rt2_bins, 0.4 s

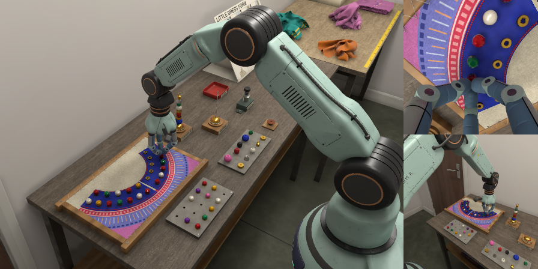R 498 -250 864, -1 0 -100, 100 -2 -1, 1, tips 0 -8 146, 8 5 146, -7 4 147. Base. Camera 244 612 1646, 11 -77 -62, -98 -18 5

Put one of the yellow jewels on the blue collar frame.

0 75 151 138 128 128 113 216 128 124 128 132 130 128 124 130 128 128 128 128
